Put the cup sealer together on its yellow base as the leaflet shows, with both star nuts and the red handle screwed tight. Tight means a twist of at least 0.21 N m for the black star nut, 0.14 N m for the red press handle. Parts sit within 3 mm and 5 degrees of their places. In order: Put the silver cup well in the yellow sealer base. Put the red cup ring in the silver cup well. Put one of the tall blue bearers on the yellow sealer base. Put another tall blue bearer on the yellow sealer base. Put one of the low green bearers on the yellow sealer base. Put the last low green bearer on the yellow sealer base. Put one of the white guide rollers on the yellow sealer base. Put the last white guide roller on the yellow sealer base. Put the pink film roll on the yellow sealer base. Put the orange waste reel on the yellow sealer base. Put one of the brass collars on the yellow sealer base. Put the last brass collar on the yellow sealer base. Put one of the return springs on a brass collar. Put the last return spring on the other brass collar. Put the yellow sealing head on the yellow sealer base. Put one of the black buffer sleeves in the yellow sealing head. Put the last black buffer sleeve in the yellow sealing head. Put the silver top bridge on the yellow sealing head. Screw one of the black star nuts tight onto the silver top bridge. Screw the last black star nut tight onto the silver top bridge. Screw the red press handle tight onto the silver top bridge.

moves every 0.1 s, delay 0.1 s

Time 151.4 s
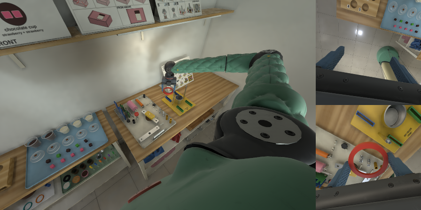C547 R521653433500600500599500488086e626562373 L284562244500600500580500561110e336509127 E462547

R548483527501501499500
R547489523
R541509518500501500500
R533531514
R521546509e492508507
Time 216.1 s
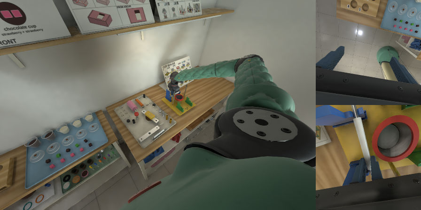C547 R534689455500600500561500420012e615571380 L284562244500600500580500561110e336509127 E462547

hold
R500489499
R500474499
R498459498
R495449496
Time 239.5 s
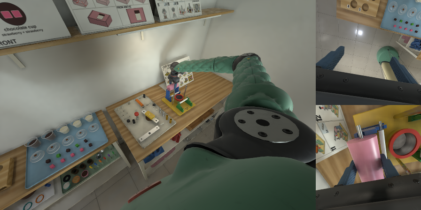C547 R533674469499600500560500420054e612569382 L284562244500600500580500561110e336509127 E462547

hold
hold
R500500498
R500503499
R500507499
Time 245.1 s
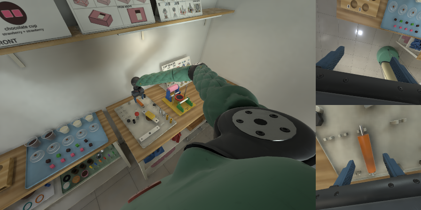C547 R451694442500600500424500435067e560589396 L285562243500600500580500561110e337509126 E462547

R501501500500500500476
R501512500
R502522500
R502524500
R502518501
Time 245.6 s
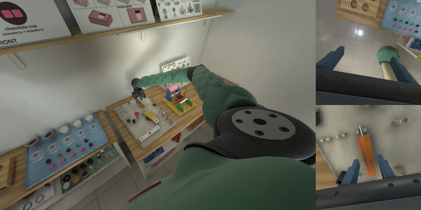C547 R451699442500600499424500435043e558591396 L285562243500600500580500561110e337509127 E462547

R501509500
hold
hold
hold
R501499499501501500460
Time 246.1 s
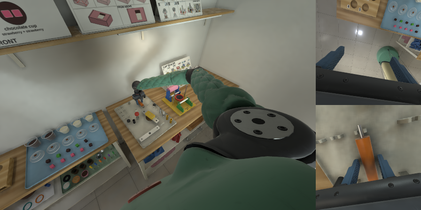C547 R452704442500600500424500435043e557594395 L285562243500600500580500561110e337509126 E462547

R501499500501501500460
R501499500500500500460
R501499500500500500467
hold
hold
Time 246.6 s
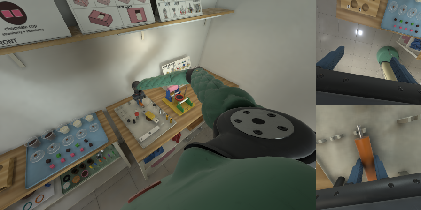C547 R451704442500600501423500436026e557594395 L285562243500600500580500561110e337509126 E462547

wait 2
R502497500
R502485499499499500500
R505472498499498500500
R516464493500495500500
R530465486500492500500
R541472480499490501500
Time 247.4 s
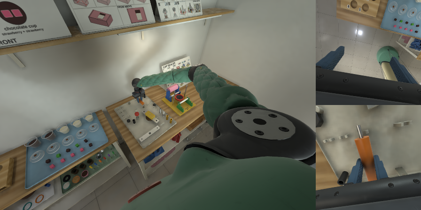C547 R454695441500600500426500433026e563589395 L285562243500600500580500561110e337509126 E462547

R549481477499488500500e543484494
R552487477499486500500e543485492
R551489479499485500500
R552490481499484500500
R554490483500483500500
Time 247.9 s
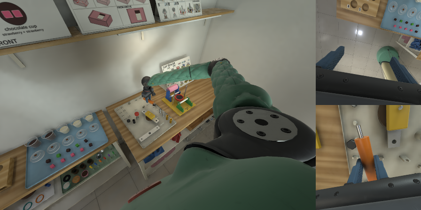C547 R477684430500600500443500418026e588579392 L284562243500600500580500560110e336509127 E462547

R556489485500482500500
R556488486499482500500
R555487488499481499500
R553487490500481499500
R551488491500481500500
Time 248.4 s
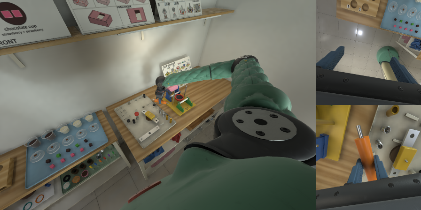C547 R506679422500600500473500404026e613571381 L284562243500600500580500561110e336509127 E462547

R550488492499481500500
R551488493499481500500
R549487495500481500500
R549487496500481500500
R546487497500481500500
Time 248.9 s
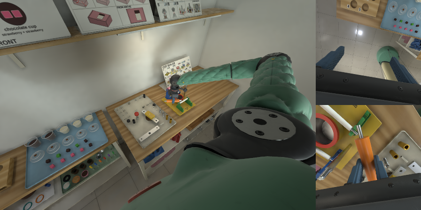C547 R532673419500600500508500400026e633563366 L284562244500600500580500561110e336509127 E462547

R544488499500481500500
R543488503500481500500
R539488508500481500500
R534491512500482500500
R530508515500483499500
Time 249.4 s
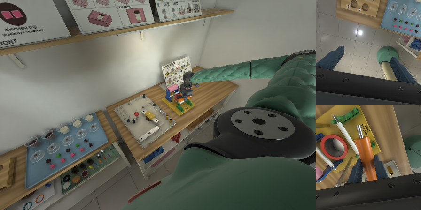C547 R554667420500600500542500409026e646555354 L284562244500600500580500561110e335508128 E462547

R523528514500485499500
R515542510500490500500
R508546506500495500500
R504539501501498500500
R502529499
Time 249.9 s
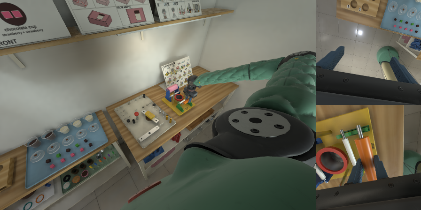C547 R565682426500600499561499420026e644558356 L284562244500600500580500561110e335508128 E462547

R501513498
hold
hold
hold
hold
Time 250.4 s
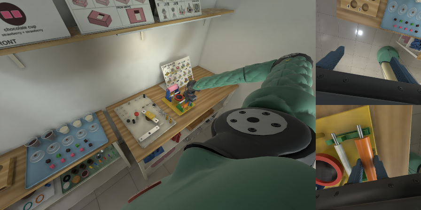C547 R565690426500600500561500421026e642560358 L284562244500600500580500561110e335508128 E462547

hold
hold
R499498499
hold
hold
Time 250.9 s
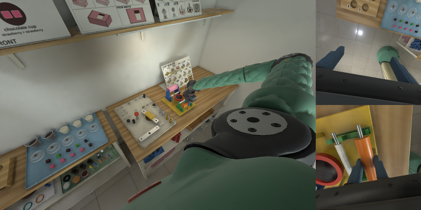C547 R565690426500600500561500421026e642560358 L284562244500600500580500561110e335508128 E462547

hold
R501501499
R501505500
R501508499500501500500
R501509499
R501509499e493503508
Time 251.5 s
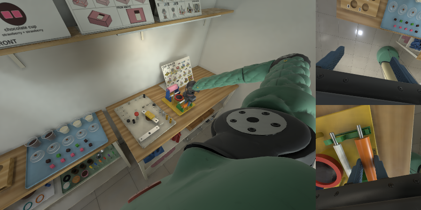C547 R565693426500600500561500421026e641561359 L284562244500600500580500561110e335508128 E462547

R500508499
hold
hold
R500498499
hold
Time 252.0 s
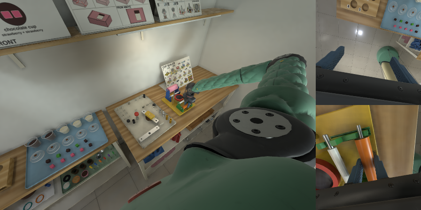C547 R565696426500600500560500420026e639562361 L284562244500600500580500561110e335508128 E462547

R500499499500500500510
hold
hold
hold
R501496499
R501485499
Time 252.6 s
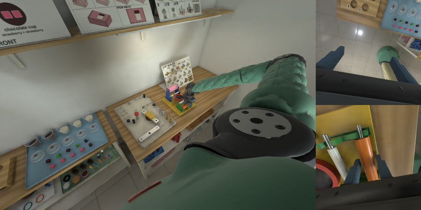C547 R565696426500600500560500420036e639562361 L284562244500600500580500561110e335508128 E462547

R500472498500501500500
R496464491502507498500
R493465483504513495500
R486479475505520491500
R481494470505527488500
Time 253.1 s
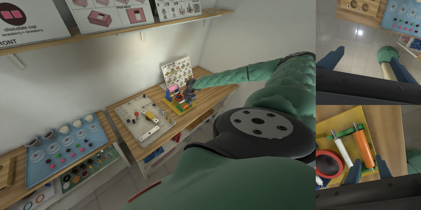C547 R563682422505600503550500413036e644558356 L284562244500600500580500561110e335508128 E462547

R475504471504530486500
R475505475503529486500
R472506475502530485500
R471505475500530485500e460519534
R470504476498529486500
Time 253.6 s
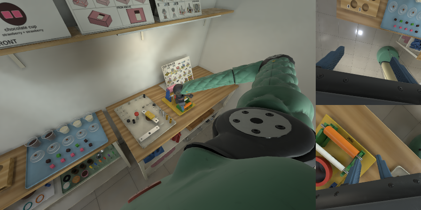C547 R550684408532595499498500400036e634565366 L284562244500600500580500561110e336508128 E462547

R467502477497530486500
R465504478496530486500
R463503481494529486500
R462503484493528488500
R461503487492527489500
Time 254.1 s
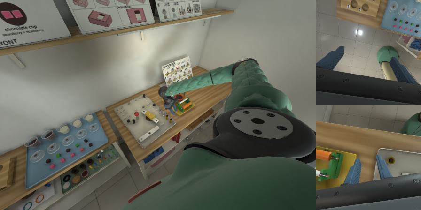C547 R532687397547583470447500415036e613575380 L284562244500600500580500561110e336508128 E462547

R468502491493522492500e462516516
R475501494494516495500
R488500497497509497500
hold
R502499499
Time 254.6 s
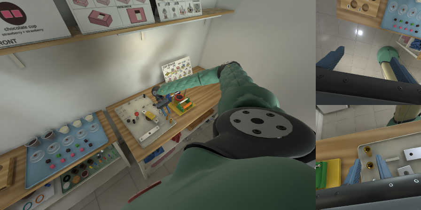C547 R519688393544574449424501435036e598582386 L284562243500600500580500561110e337509127 E462547

hold
hold
hold
R501500500
R502500500
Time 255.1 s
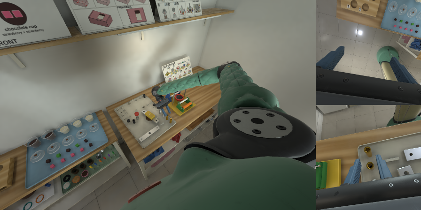C547 R519688393544574449424500435036e598582387 L284562244500600500580500561110e336509127 E462547

R503500500
hold
hold
hold
R501509499
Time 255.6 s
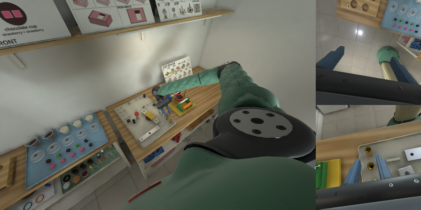C547 R519688394544574449424500435036e598582387 L284562244500600500580500561110e336509127 E462547

R501518499
R501522499
R500521500
R501518499
R502513499
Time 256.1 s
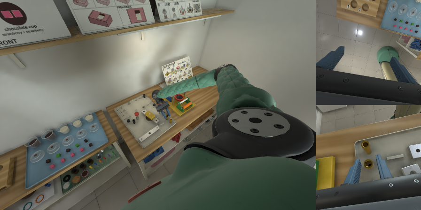C547 R519698393544574449424500435036e595586387 L284562244500600500580500561110e336509127 E462547

R501506500
hold
hold
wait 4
R501498499
hold
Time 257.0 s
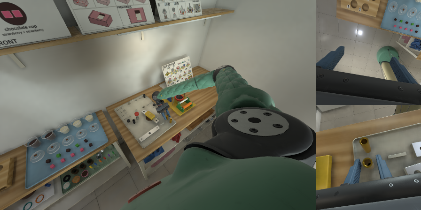C547 R519701393544574449424500435036e594588387 L284562244500600500580500561110e336509127 E462547

hold
hold
R500500500500500501464
hold
R501499500
hold
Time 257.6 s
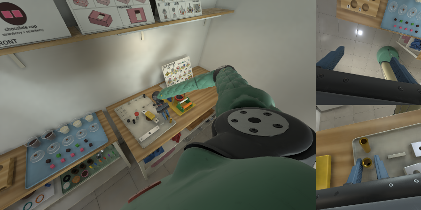C547 R519701393543574449424500435020e594588387 L284562244500600500580500561110e336509127 E462547

hold
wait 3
R501491499
R502477499
R503463502500502499500
R506452506500504499500
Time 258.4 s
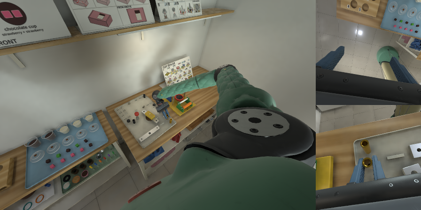C547 R519696393543575449424500435019e596586386 L284562244500600500580500561110e336509127 E462547

R510449511500508500500e518477497
R516449519500512500500
R521455525499516500500
R524462531499520500500
R527467536499523500500
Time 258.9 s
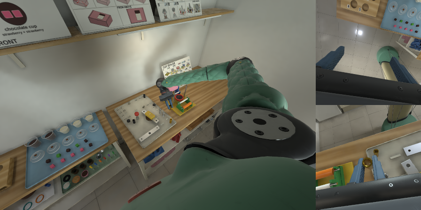C547 R525672401534575443414500449019e609574383 L284562244500600500580500561110e336509127 E462547

R529474538500525500500
R530478540500526500500
R530480540500525500500
R530480542500526500500
R529480542500526500500
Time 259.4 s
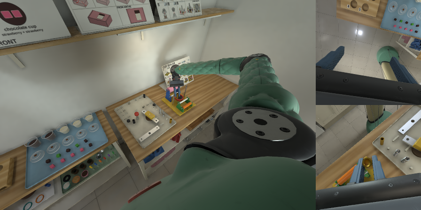C547 R541657424502574433400500497019e622567375 L284562244500600500580500561110e336509127 E462547

R529481542500526500500e504494498
R530482542501526500500e503494499
R529483542501525500500
R530486543500526499500
R526493537500522500500
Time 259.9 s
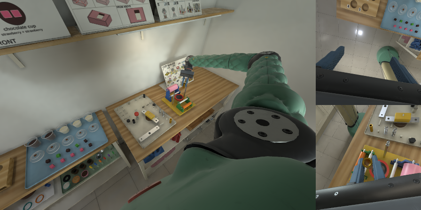C547 R555649444474574438408500539019e625564373 L284562244500600500580500561110e336508127 E462547

R518502526501516500500
R511506515501510500500
R504503505
hold
hold
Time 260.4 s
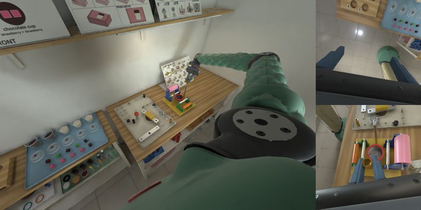C547 R563649457459574447421500561019e624565373 L284562244500600500580500561110e335508127 E462547

hold
hold
hold
R498498498
hold
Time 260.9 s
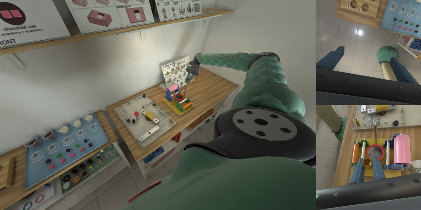C547 R563649457459574447421500561019e625565373 L284562244500600500580500561110e335508127 E462547

R499497498
hold
hold
R500501498
R500505499
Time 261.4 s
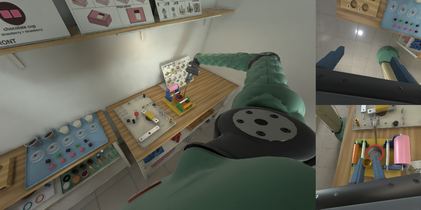C547 R563649457459574447421500561019e625565373 L284562244500600500580500561110e336508127 E462547

R500510499
R500513499
R500515498
R500514498
R500508498
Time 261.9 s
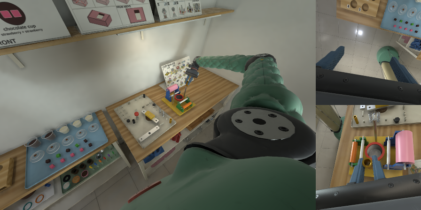C547 R563657457459574447421500561019e622568374 L284562244500600500580500561110e336508127 E462547

hold
hold
hold
R500512499
R500528499
R500539499
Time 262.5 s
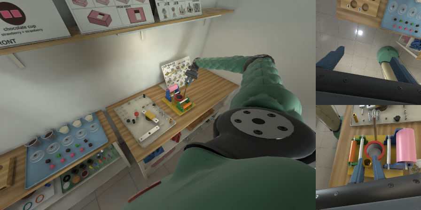C547 R563660457459574447421500561019e621569375 L284562244500600500580500561110e336508127 E462547

R499542499e476519512
R500542499
R500541498
R500539498
R500537498
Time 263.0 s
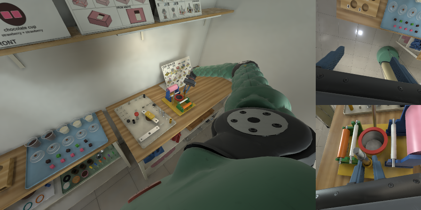C547 R563683457459574447421500561019e612579379 L284562244500600500580500561110e336509127 E462547

R500529498500500499500
R500519498
R500509499
hold
hold
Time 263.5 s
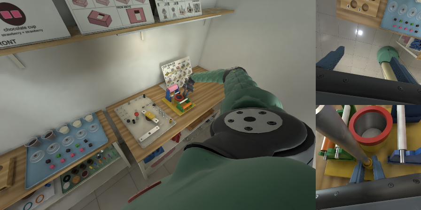C547 R563697457459574447421500561019e605588381 L284562243500600500580500561110e336509127 E462547

hold
R500499498500500500517
hold
hold
hold
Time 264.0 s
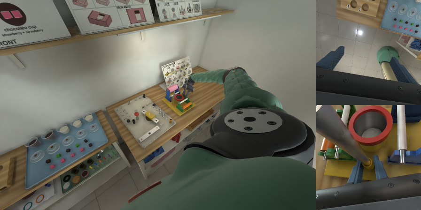C547 R563697457459574447421500561035e605588381 L284562244500600500580500561110e336509127 E462547

R501496500
R506486506
R509474511
R507460508
R503450502500499500500
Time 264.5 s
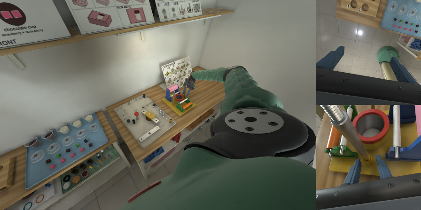C547 R565691460459574447421500561036e605586381 L284562244500600500580500561110e336509127 E462547

R498445492500497500500
R493445484500494500500
R487450474500490500500
R482458466500487500500
R478468459500484500500
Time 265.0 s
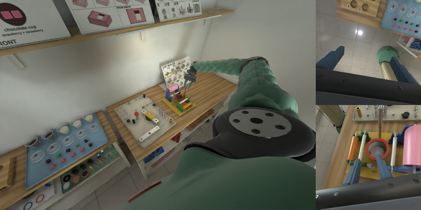C547 R562665453466575443415501552036e619572376 L284562244500600500580500561110e335509127 E462547

R476478454499481501500e507488497
R475486451499480501500
R475492451499481500500
R475495450499481500500
R475495451499480500500
